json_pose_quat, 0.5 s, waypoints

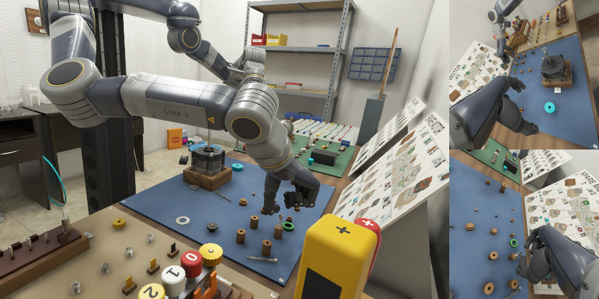R 642 -139 61, 0 0 -100, 44 90 0, 9, tips 17 30 106, 18 64 107, 6 44 74, -9 40 66, -21 39 59. L 410 140 153, 0 0 -100, -56 83 0, 86, tips 15 4 124, 24 -97 125, 7 -97 125, -10 -40 66, -21 -39 59. Base. Camera 764 -585 332, -49 82 -32, 85 53 6
{"right": {"position": [0.642, -0.139, 0.061], "rotation": [0.001, -0.224, -0.975, -0.002], "gripper": 0.009, "thumb": [0.017, 0.030, 0.106], "index": [0.018, 0.064, 0.107], "middle": [0.006, 0.044, 0.074], "ring": [-0.009, 0.040, 0.066], "little": [-0.021, 0.039, 0.059]}, "left": {"position": [0.410, 0.140, 0.153], "rotation": [0.002, 0.293, -0.956, -0.001], "gripper": 0.086, "thumb": [0.015, 0.004, 0.124], "index": [0.024, -0.097, 0.125], "middle": [0.007, -0.097, 0.125], "ring": [-0.010, -0.040, 0.066], "little": [-0.021, -0.039, 0.059]}, "base": [0.000, 0.000, 0.000]}

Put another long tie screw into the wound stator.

{"right": {"position": [0.641, -0.139, 0.036], "ring": [-0.010, 0.040, 0.065], "little": [-0.021, 0.039, 0.060]}, "left": {"thumb": [0.015, 0.005, 0.124]}}
